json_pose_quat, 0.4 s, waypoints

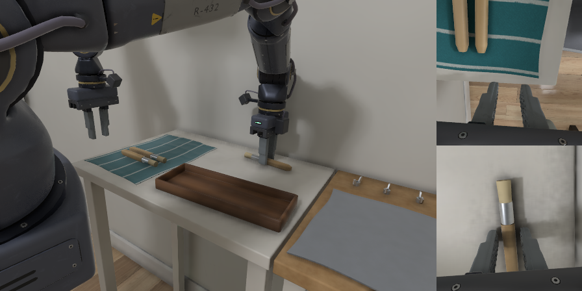R 641 -125 18, 0 0 -100, 100 2 0, 27. L 364 230 66, 0 -1 -100, -100 -8 0, 26. Camera 43 -472 296, 71 62 -34, 66 -75 3
{"right": {"position": [0.641, -0.125, 0.018], "rotation": [0.000, -0.699, -0.715, 0.000], "gripper": 0.027}, "left": {"position": [0.364, 0.230, 0.066], "rotation": [0.003, 0.734, -0.679, 0.002], "gripper": 0.026}}

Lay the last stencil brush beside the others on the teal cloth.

{"right": {"position": [0.641, -0.125, 0.013], "rotation": [0.000, -0.699, -0.715, -0.001]}, "left": {"position": [0.349, 0.256, 0.072], "rotation": [0.002, 0.734, -0.679, 0.000]}}
